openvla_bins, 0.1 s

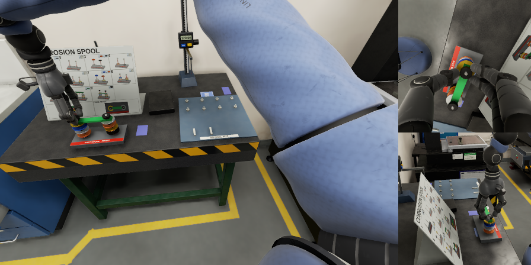R -455 -59 651, 0 73 69, -40 -63 67, 23, tips 0 -23 176, 15 22 178, -15 23 178. Base. Camera 531, 0 -72 -69

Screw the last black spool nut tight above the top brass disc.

128 120 119 128 128 128 95 128 124 128 128 132 128 128 132 128 128 128 128
